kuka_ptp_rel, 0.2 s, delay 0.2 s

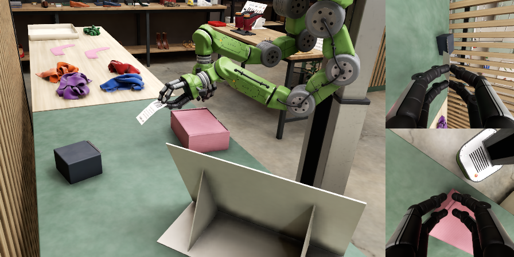R joints -17 -29 85 56 121 150 -11, 429 -72 122, -4 3 -100, -84 54 5, 8, tips 19 -12 147, 18 12 147, -18 12 147, -18 -12 147. L joints -25 -30 55 83 106 75 32, 584 165 190, 84 39 -37, 34 15 93, 0, tips 19 6 147, 18 -7 146, -18 -8 147, -18 4 146. Torso joints 714. Base. Camera 518 1312 637, -3 -90 -43, -100 2 4

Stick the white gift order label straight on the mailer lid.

R: PTP_REL {A1 -1.26, A2 0.42, A3 0.01, A4 -0.34, A5 -0.68, A6 0.29, A7 0.86}
R: GRIP(8.1)
L: PTP_REL {A1 1.14, A2 -0.83, A3 0.02, A4 0.84, A5 1.30, A6 -1.08, A7 -0.09}
L: GRIP(0.4)
SET_base({forward 12.1, left -38.9, turn_left 4.60})
